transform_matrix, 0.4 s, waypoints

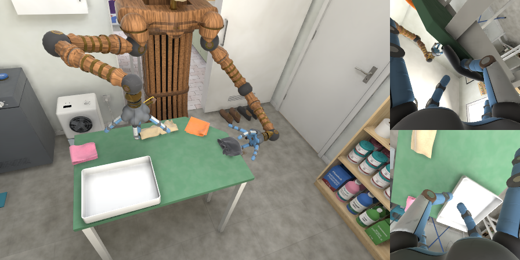R 621 -336 1061, 0 0 -100, 97 -26 0, 22, tips 0 -21 179, 146 0 157, 0 21 179, -146 0 157. L 655 262 862, 3 -99 10, 0 -10 -99, 46, tips 0 33 179, 146 0 158, 0 -33 179, -145 0 158. Base. Camera 1398 -402 1860, -64 30 -70, 34 94 9
right matrix: 0.261 0.965 0.001 0.621 0.965 -0.261 -0.002 -0.336 -0.002 0.001 -1.000 1.061; gripper: 0.022; thumb: 0.000 -0.021 0.179; index: 0.146 0.000 0.157; middle: 0.000 0.021 0.179; ring: -0.146 0.000 0.157
left matrix: -0.999 -0.003 0.033 0.655 -0.033 -0.103 -0.994 0.262 0.007 -0.995 0.103 0.862; gripper: 0.046; thumb: 0.000 0.033 0.179; index: 0.146 0.000 0.158; middle: 0.000 -0.033 0.179; ring: -0.145 0.000 0.158
base: 0.000 0.000 0.000

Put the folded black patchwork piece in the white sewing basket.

right matrix: 0.261 0.965 0.001 0.621 0.965 -0.261 -0.003 -0.336 -0.003 0.002 -1.000 1.060; ring: -0.145 0.000 0.158
left matrix: -0.999 -0.003 0.034 0.655 -0.033 -0.104 -0.994 0.262 0.006 -0.995 0.104 0.859; gripper: 0.036; thumb: 0.000 0.028 0.179; middle: 0.000 -0.028 0.179
